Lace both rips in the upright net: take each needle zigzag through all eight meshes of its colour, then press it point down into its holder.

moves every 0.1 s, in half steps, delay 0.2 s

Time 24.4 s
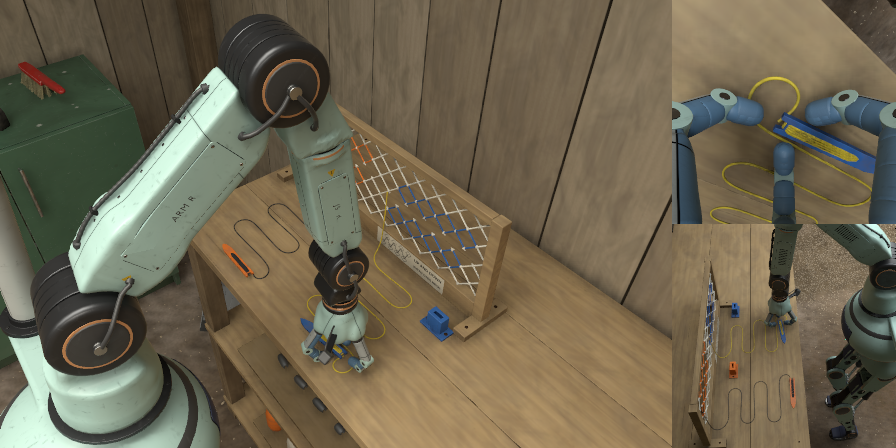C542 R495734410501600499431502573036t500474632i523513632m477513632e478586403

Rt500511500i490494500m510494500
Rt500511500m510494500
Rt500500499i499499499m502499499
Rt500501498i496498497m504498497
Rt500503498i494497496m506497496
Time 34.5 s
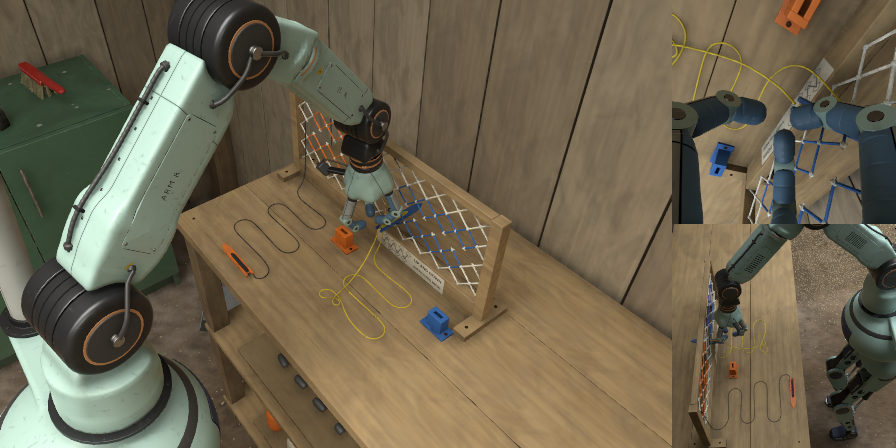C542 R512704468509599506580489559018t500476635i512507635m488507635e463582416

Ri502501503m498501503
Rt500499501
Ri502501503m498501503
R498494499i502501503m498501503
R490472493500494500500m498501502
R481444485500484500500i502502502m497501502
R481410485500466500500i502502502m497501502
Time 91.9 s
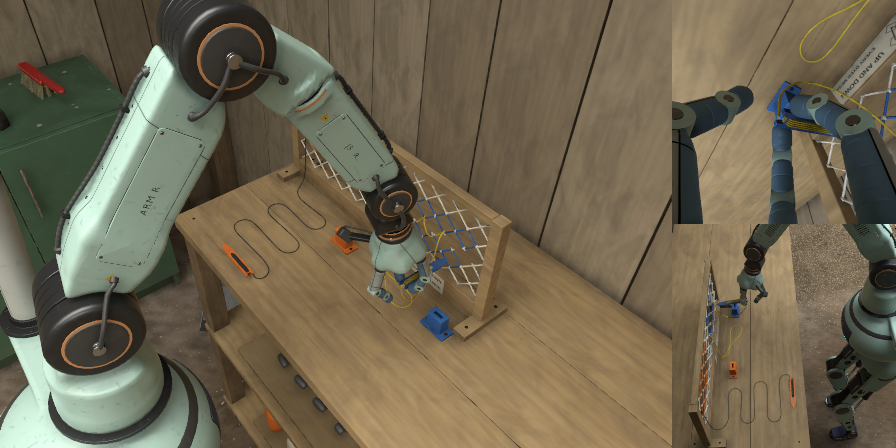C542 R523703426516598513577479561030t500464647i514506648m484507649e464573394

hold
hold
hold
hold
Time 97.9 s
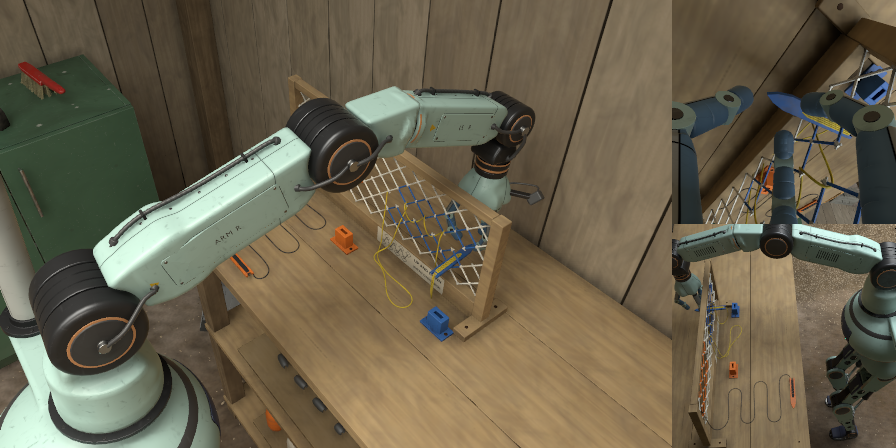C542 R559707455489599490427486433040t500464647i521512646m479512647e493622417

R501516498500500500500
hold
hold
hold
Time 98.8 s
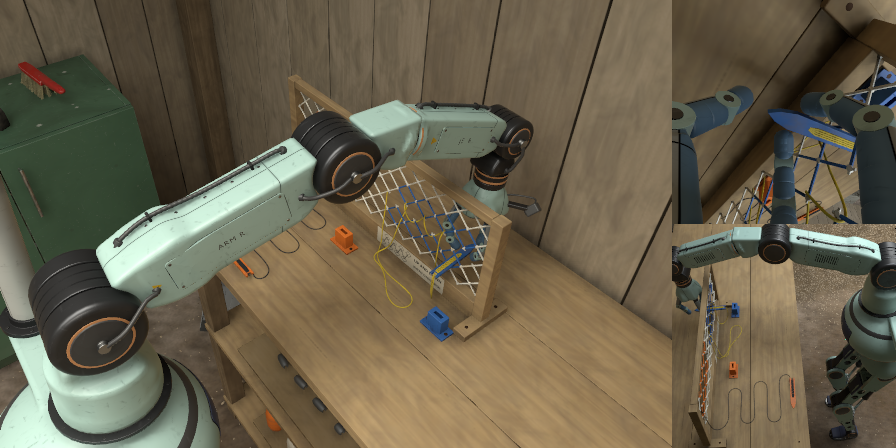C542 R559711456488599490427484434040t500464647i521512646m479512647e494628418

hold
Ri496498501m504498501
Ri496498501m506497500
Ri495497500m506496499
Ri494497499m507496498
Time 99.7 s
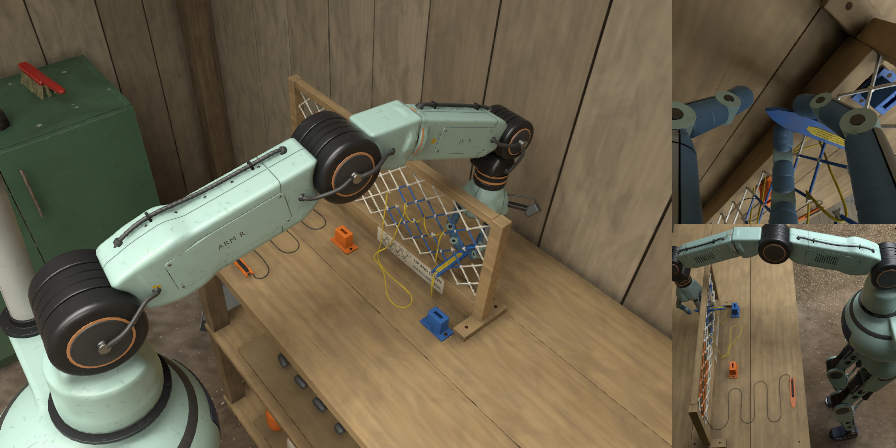C542 R559712456488599490426484434031t500464647i516508648m485507648e494628418

hold
R507488504501500498500
R513474509503500495500
R521468516508500491500
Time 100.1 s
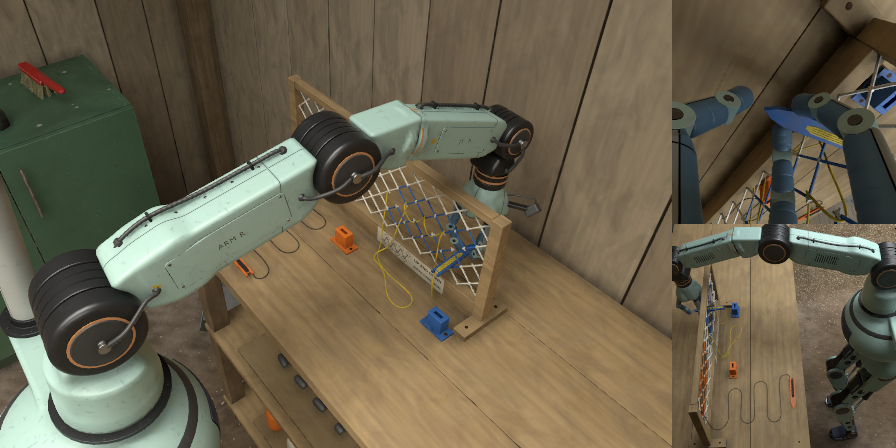C542 R559712456488599490426484434030t500464647i516507648m486506648e494628418

R527466520511500488500
R534460525513500484500
R537450524515500484500
R534436513515500484500
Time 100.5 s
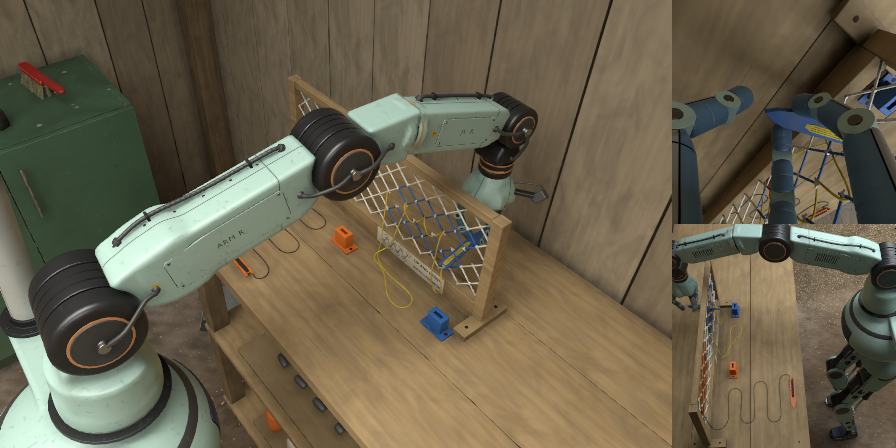C542 R562706458493600494426491434030t500464647i516507648m486506648e494626417

R532424499512500486500
R527412489509500489500
R520408484508500491500
R515412481506500494500
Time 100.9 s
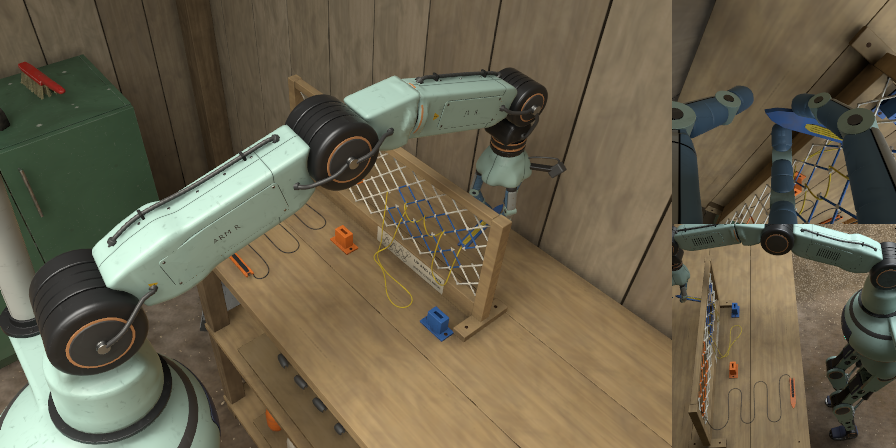C542 R571692462506600505426508434030t500464647i516507648m486506648e493619415

R509426482503500495500
R499470490500500500500
R491514496497500505500
R490534501494500506500
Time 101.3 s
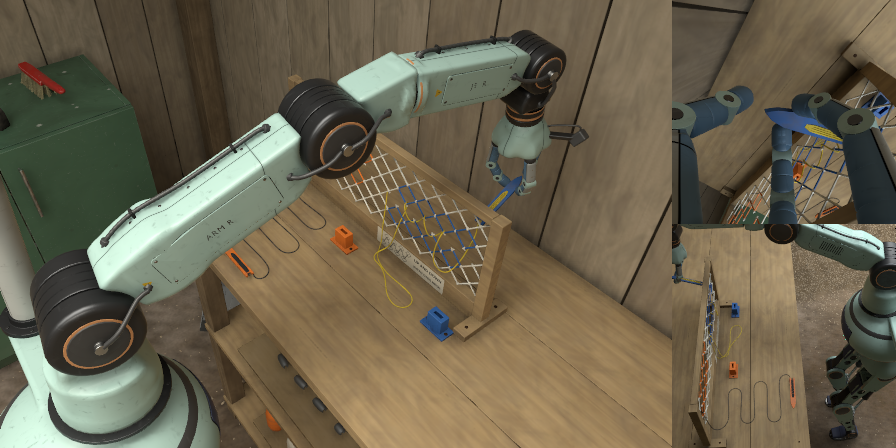C542 R575673459511599510426515434030t500464647i516507648m486506648e492610411

R492532502494500506500
R494520501
R497508501
hold
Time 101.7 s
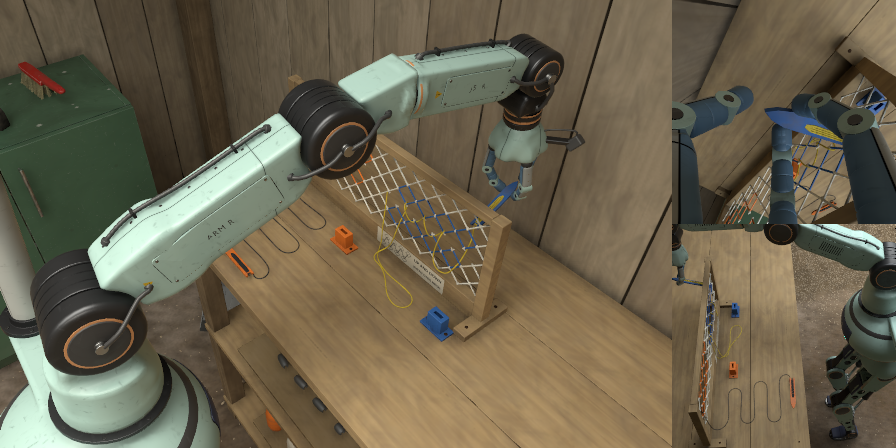C542 R573677458508599507426510434030t500464647i516507648m486506648e492613412

hold
hold
hold
hold
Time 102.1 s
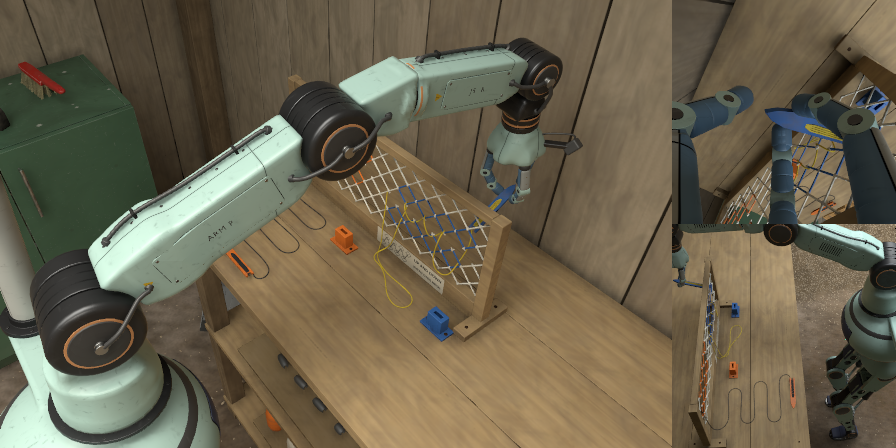C542 R572679458507600507426510434030t500464647i516507648m486506648e492613412

hold
R493510493498500503500
R487522487494500506500
R482526483493500507500
R479528484491500511500
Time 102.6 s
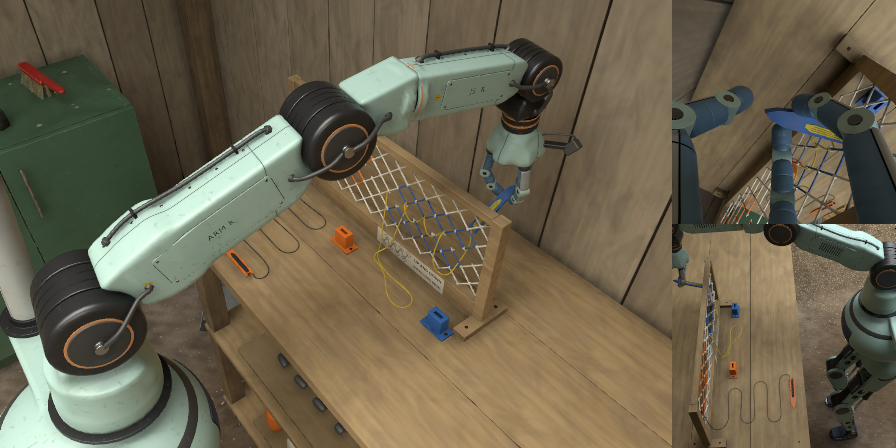C542 R572679458506600506426509434030t500464647i516507648m486506648e492612412

R478526483488500514500
R476530482487500516500
R477528480488500514500
R478526483489500512500
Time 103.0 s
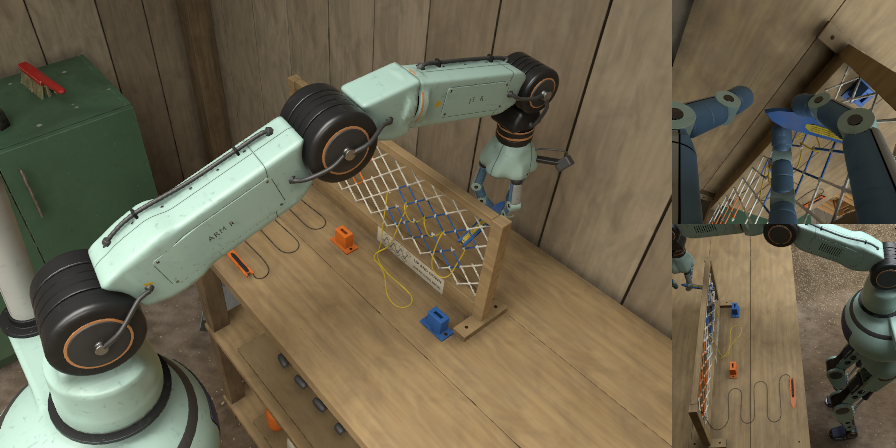C542 R567685454499600499425498433030t500464647i516507648m486506648e493614412

R483522489493500507500
R490520493495500504500
R493512496
R497508498
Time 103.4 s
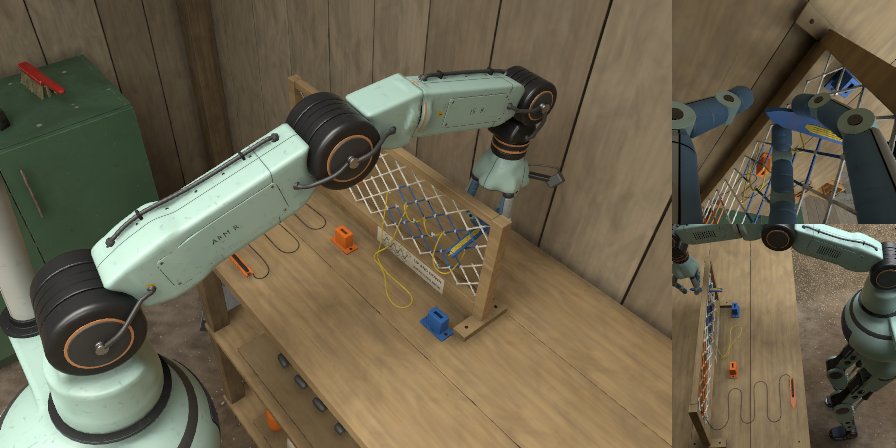C542 R563691450490599492426487434030t500464647i516507648m486506648e493617413

R500504500
hold
hold
hold
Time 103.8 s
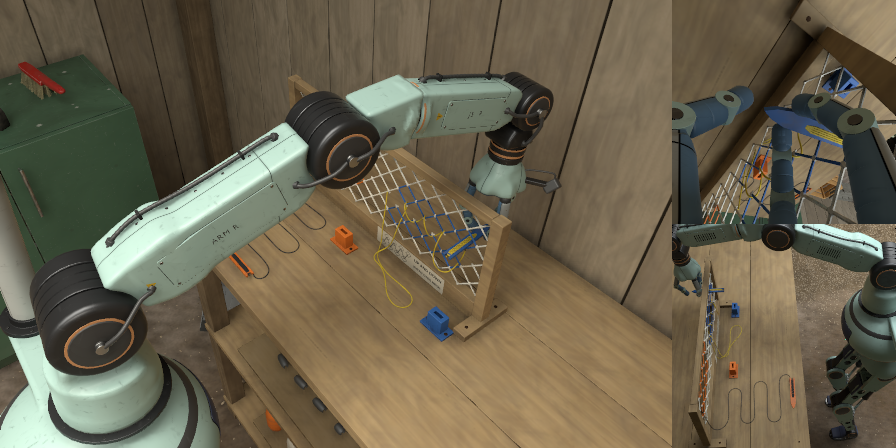C542 R562693450490599490426486434030t500464647i516507648m486506648e493617413

Ri504502500m496502500
hold
hold
Ri504503499m496503499
Ri503503499m497503499
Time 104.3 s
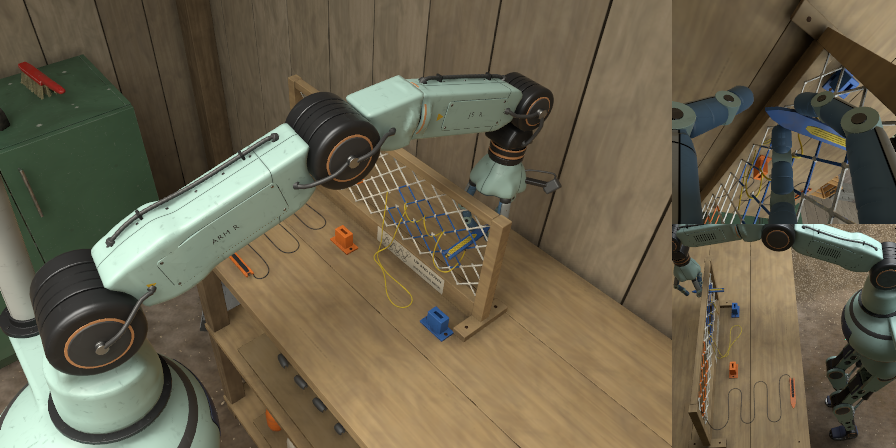C542 R562693450490599490426486434033t500464647i518508648m484507648e493618413

Ri502503499m497504499
hold
hold
Ri500501499
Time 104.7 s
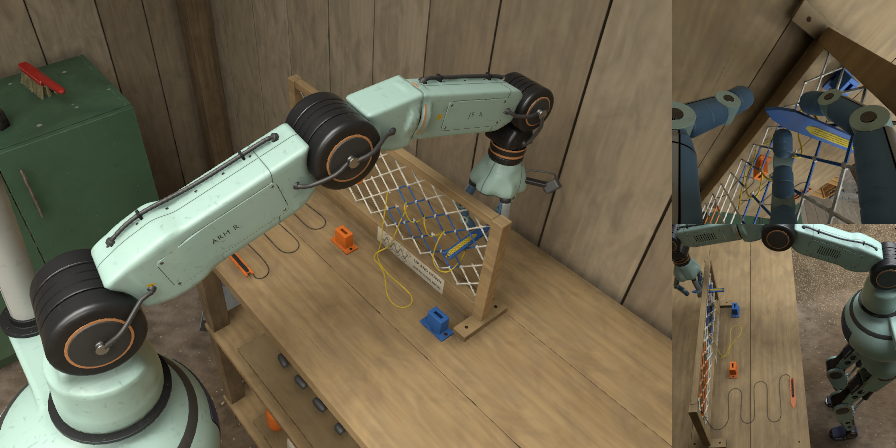C542 R562693450490599490426486434039t500464647i521511647m480510647e493618413

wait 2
R505466503504498498500
R510432507506494494500
R507406504509482489500
R502394501513466487500
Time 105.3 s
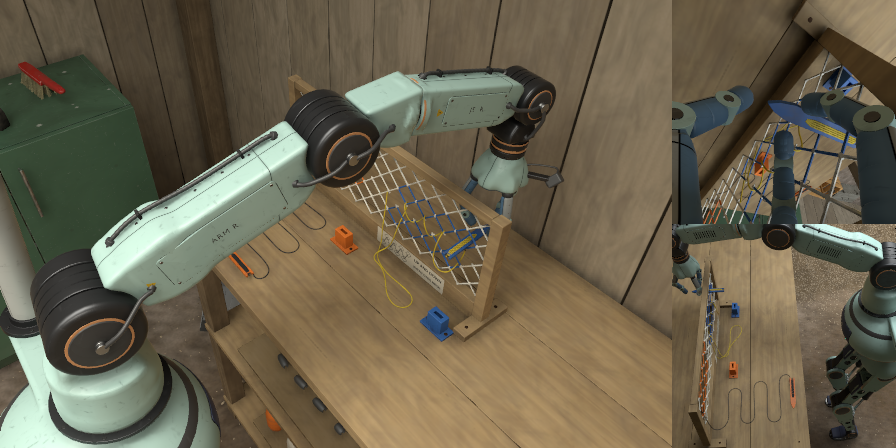C542 R562690450490599492426487434040t500464647i521512646m479512647e493616413

R491404492514440490500
R481428482508416496500
R470446473501400498500
R462464467497392498500
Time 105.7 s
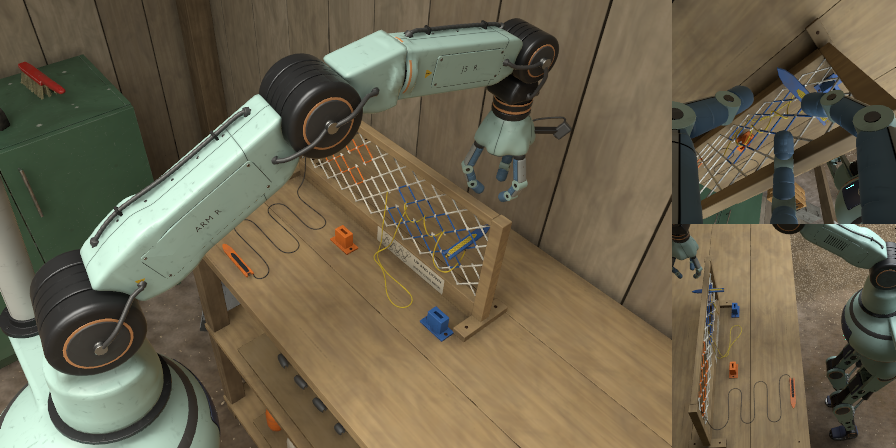C542 R562668450500600500454500411040t500464647i521512646m479512647e487602409

R452482461497390498500
R444496458496390499500
R441504456494388498500
R444512458495392497500
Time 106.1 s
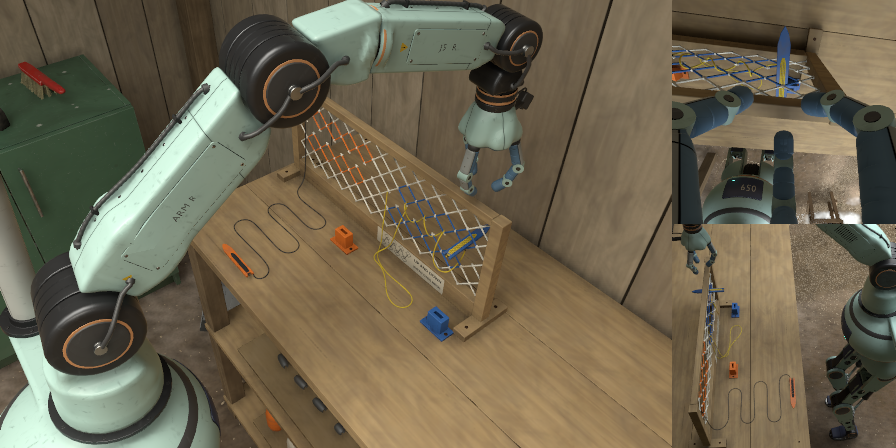C542 R553661442501600499534499406040t500464647i521512646m479512647e478586403

R451530462496390495500
R458546465496390495500
R463558468496392492500
R467560473496398488500
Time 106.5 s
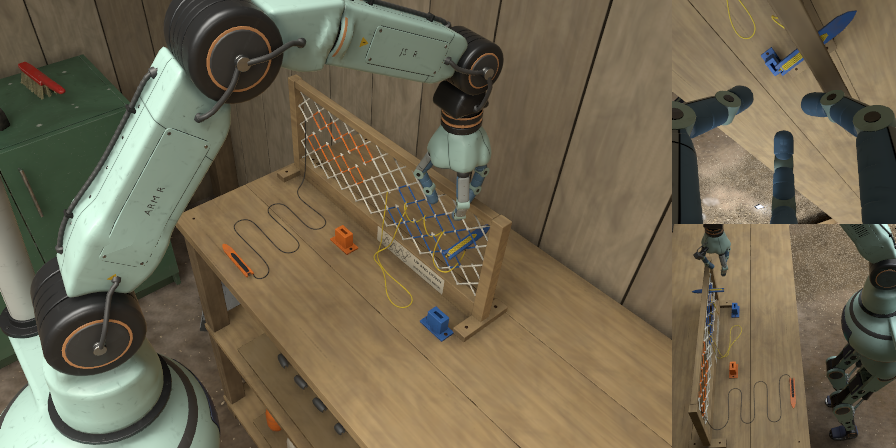C542 R543664434505600499588495452040t500464647i521512646m479512647e466574396

R472556477498418477500
R478550483503440466500
R483542486509460458500
R486538488512472453500
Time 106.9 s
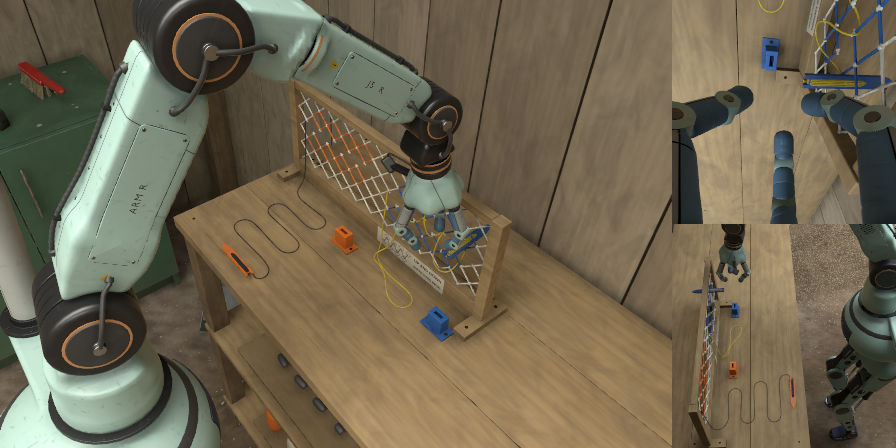C542 R535679427519598505594481530040t500464647i521512646m479512647e459569392

R488538489515478452500
R488538492520480456500
R493536493522482457500
R496532495522484459500
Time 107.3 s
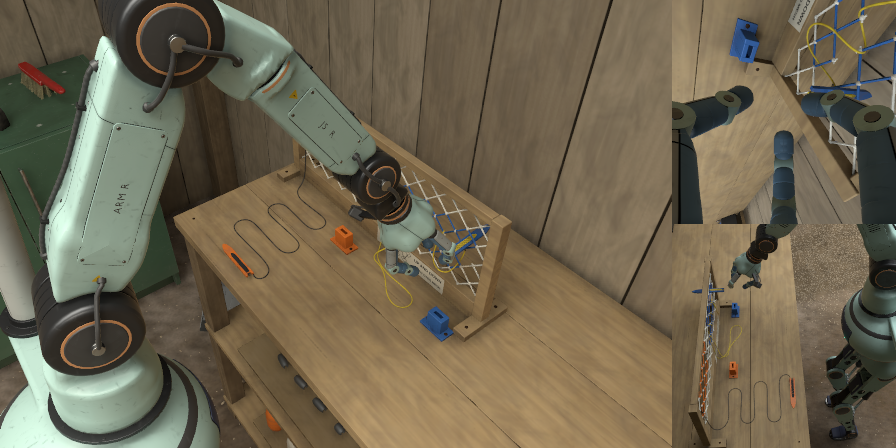C542 R533687425548585522573448544040t500464647i521512646m479512647e453565389

R504526501527486460500
R512520508529486459500
R517516511532488459500
R518516509537488459500
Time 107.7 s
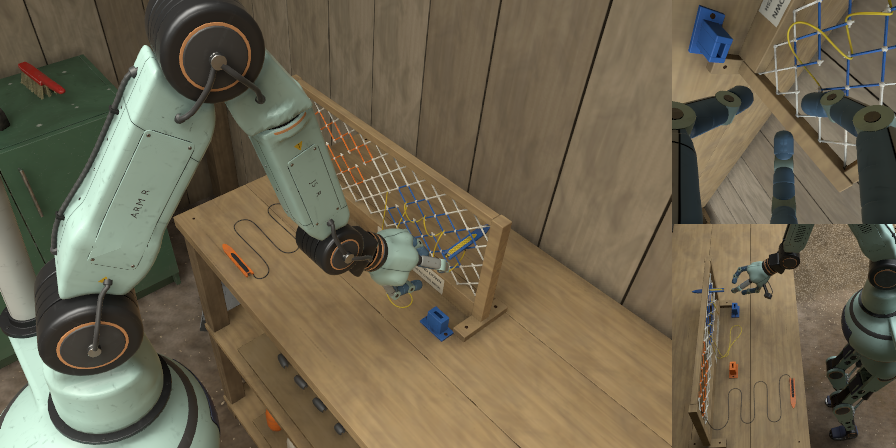C542 R533693426566562543548421539040t500464647i521512646m479512647e463570390

R518518509539490459500
R518516509540492457500
R513514509536494464500
R510510507527496474500
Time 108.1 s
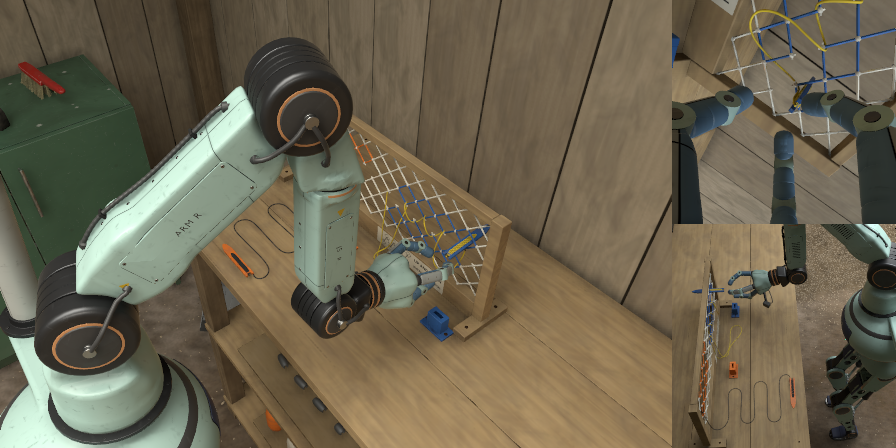C542 R536696428576526560519403518040t500464647i521512646m479512647e485589393

R505504503514498486500
hold
hold
hold
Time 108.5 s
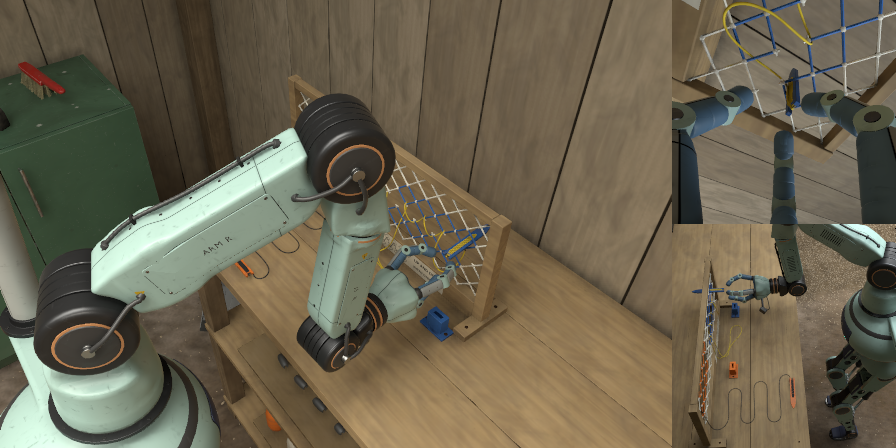C542 R538697430576504564503400502040t500464647i521512646m479512647e497607394

R511502509
R519502518
R522502522
R521500519
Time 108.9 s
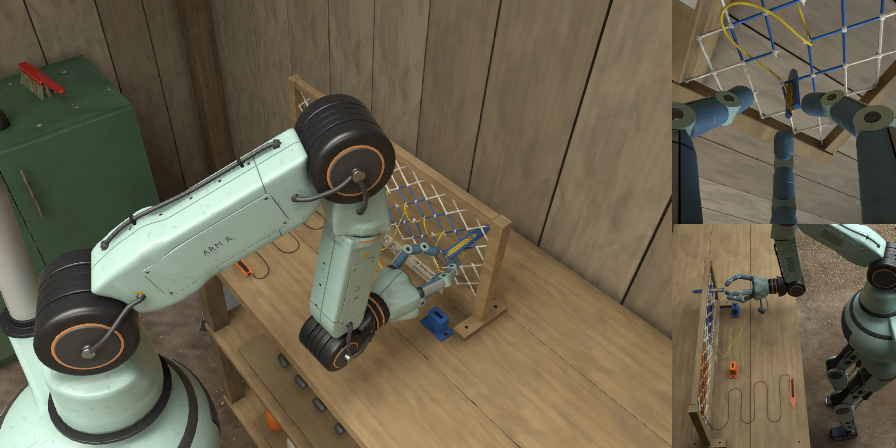C542 R539697431576504565503400502040t500464647i521512646m479512647e497608395

R519500515
R517500514
R512502511
R507500507
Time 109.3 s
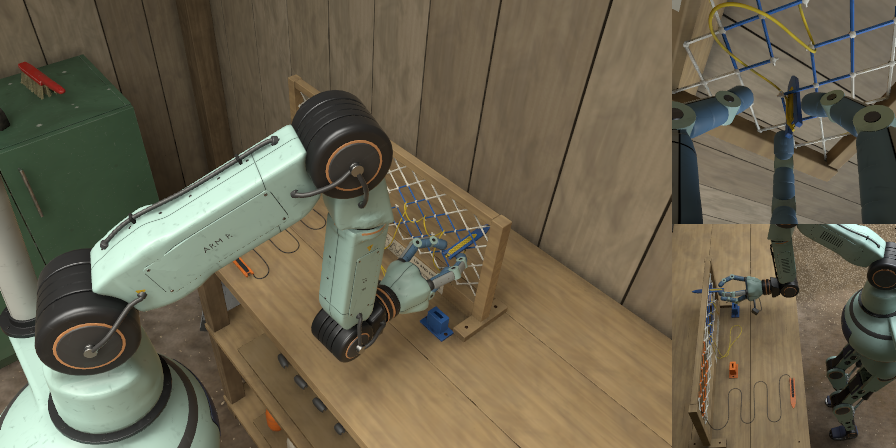C542 R544697435576504565503400502040t500464647i521512646m479512647e496608397

R505500503
R502500501
hold
hold
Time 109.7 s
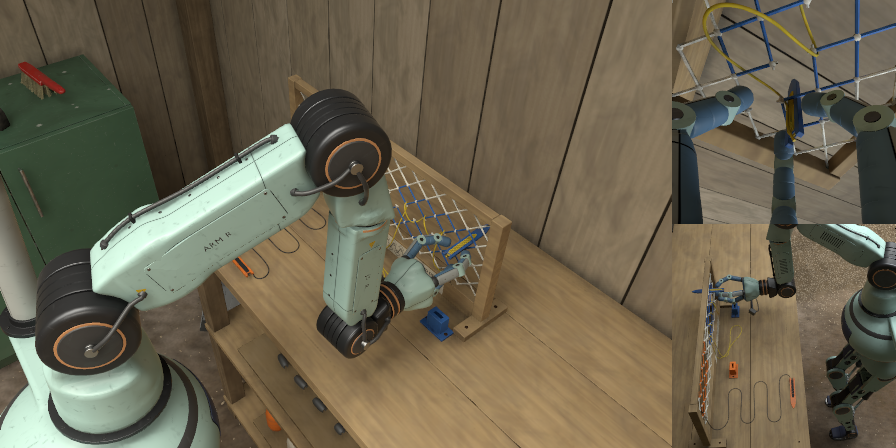C542 R545697436576504564503400502040t500464647i521512646m479512647e496608398

Ri496497501m504498501
hold
Rm504498501
Ri496498501m505497500
Ri495497500m505497499
Ri494497499m506497499
Ri493497498m506497498
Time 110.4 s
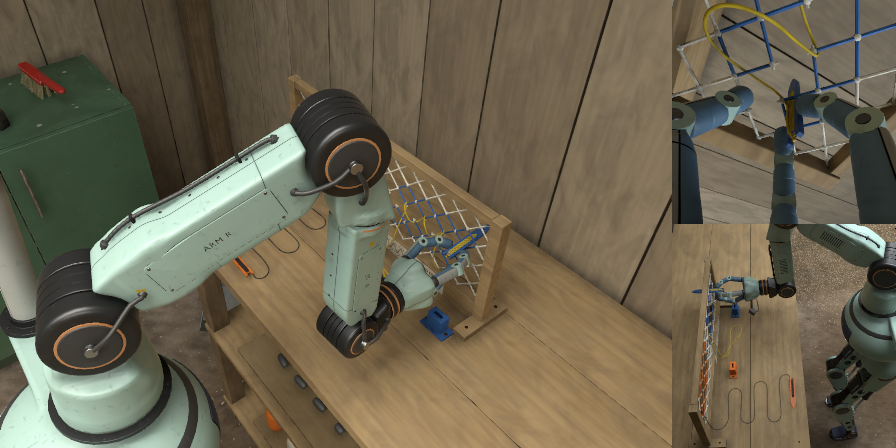C542 R545697436576504564503400502034t500464647i517510648m483510648e496608398

Ri492497498m506498499
Ri493498498
Rm507499498
hold
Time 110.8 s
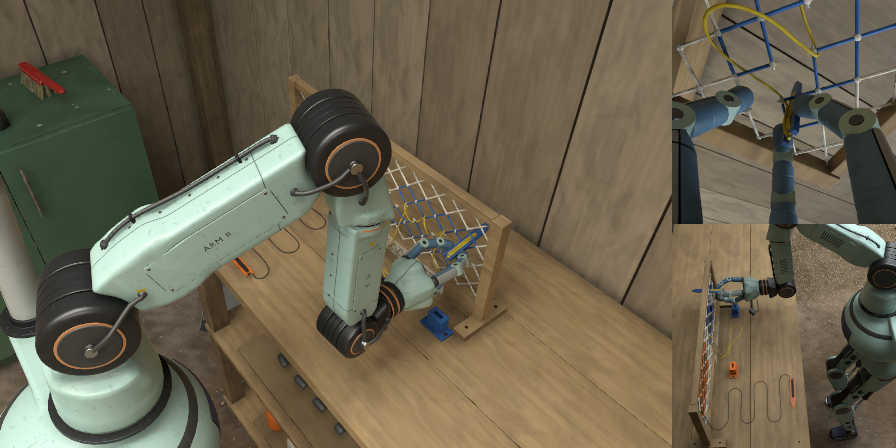C542 R545697436576504564503400502030t500464647i515507648m485507648e496608398

hold
R484498487
R468494472
R458492462
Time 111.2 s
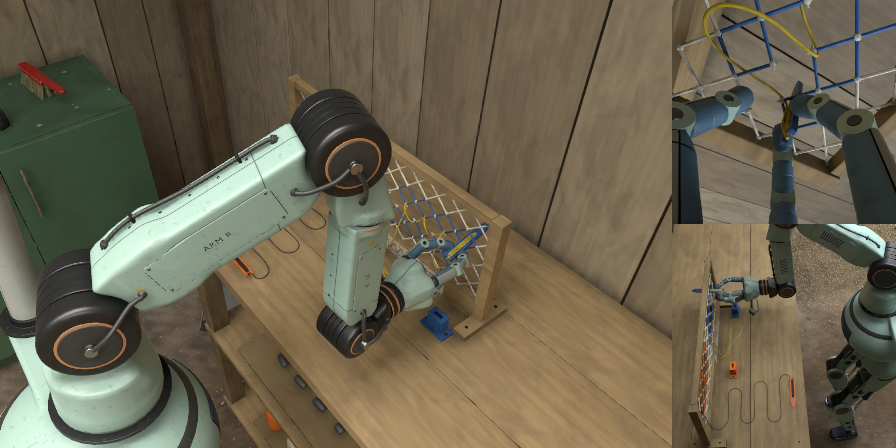C542 R545697436576504564503400502030t500464647i515507648m485507648e496608398

R451492458
R454492460493502503500
R463492466486502507500
R477494477475500517500
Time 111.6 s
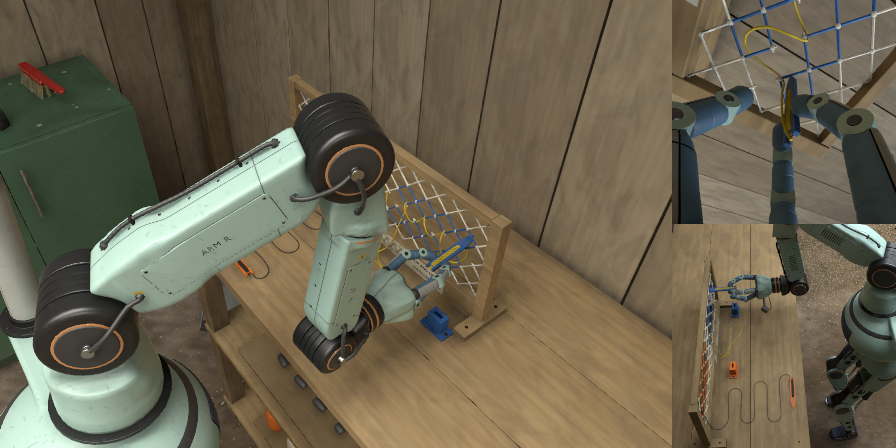C542 R535696427577505564504400503030t500464647i515507648m485507648e497607393

R492496490463502523500
R501494496456502526500
R504494498457502529500
R506494499458504530500
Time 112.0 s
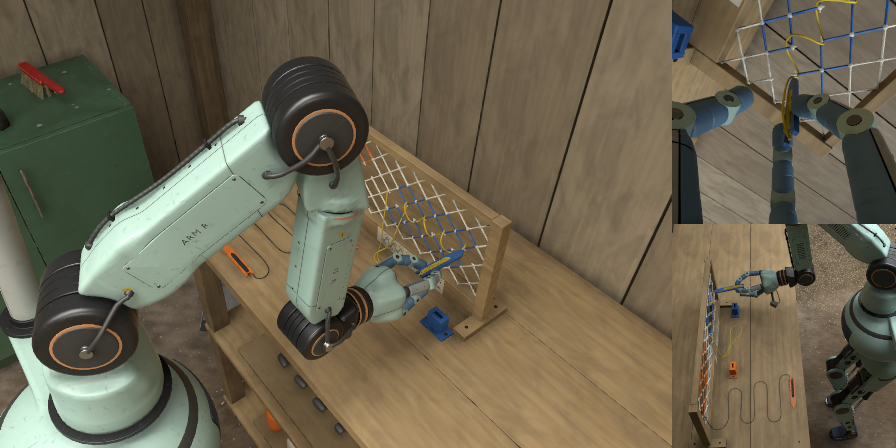C542 R531695423575529559517405525030t500464647i515507648m485507648e489593390

R508496498458506530500
R509496501463506531500
R511498502466506533500
R513498502467508536500
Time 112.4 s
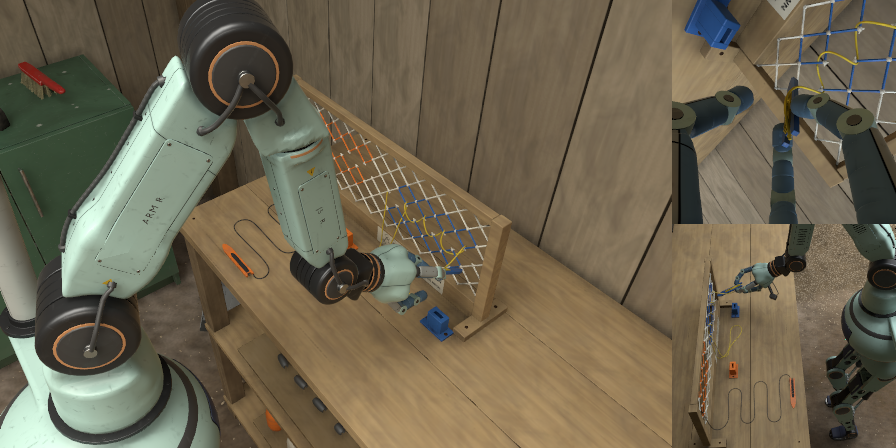C542 R533695422567560543536422552030t500464647i515507648m485507648e470574389

R513498502468510537500
R512500503471510541500
R514500504473512544500
R517500504475512546500
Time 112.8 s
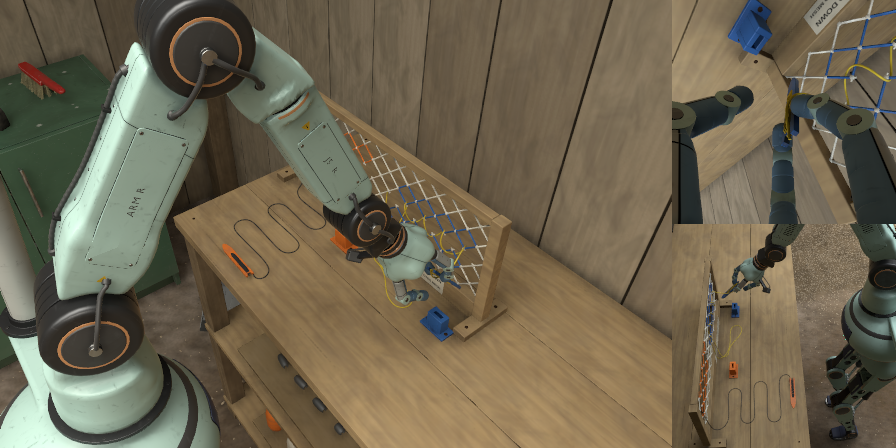C542 R535695422550584522557449564030t500464647i515507648m485507648e460569390

R517502504478512548500
R516502506481514550500
R517502504482514548500
R512502503486510539500
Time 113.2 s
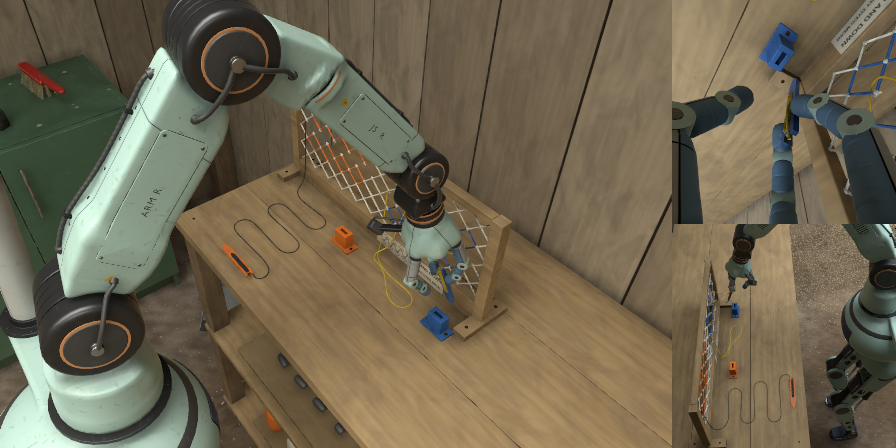C542 R537695423524597505573479565030t500464647i515507648m485507648e466573394

R509502501492506526500
R503500499497504515500
hold
hold
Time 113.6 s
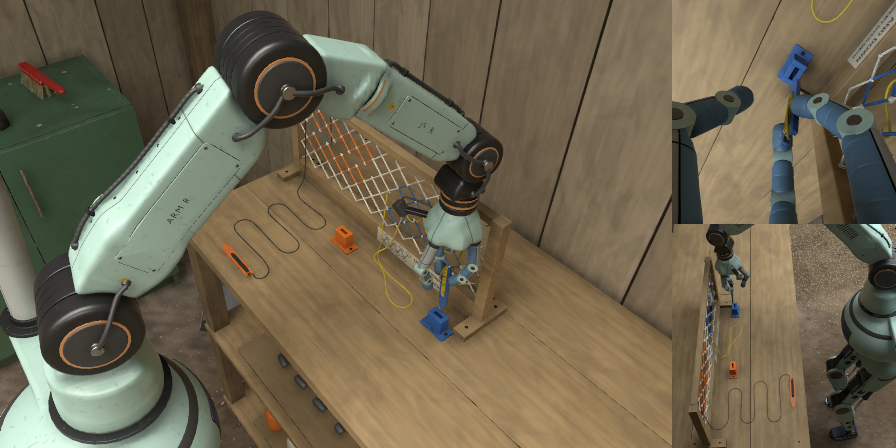C542 R540695423495600494580508560030t500464647i515507648m485507648e477583398

hold
R499512502498498499500
R496522502
R496524502
R499522502
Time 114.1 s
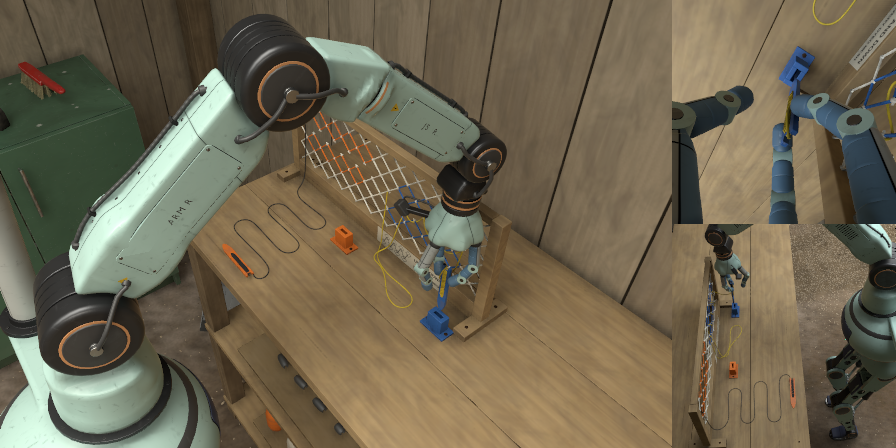C542 R539696423492599493580510559030t500464647i515507648m485507648e478585398

R500526500
R500532500
R500528500
R500518500
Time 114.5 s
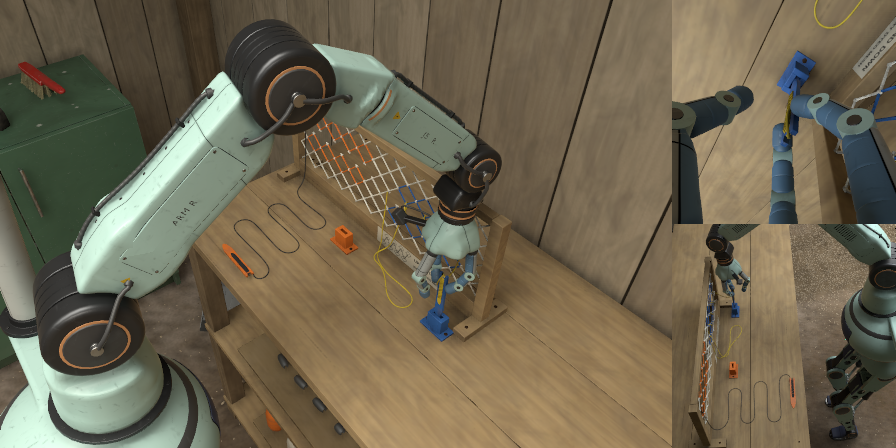C542 R539702423492599493580510560030t500464647i515507648m485507648e480587400

R500508500
hold
hold
R500502500503500495500t500505495i512509484m489509484
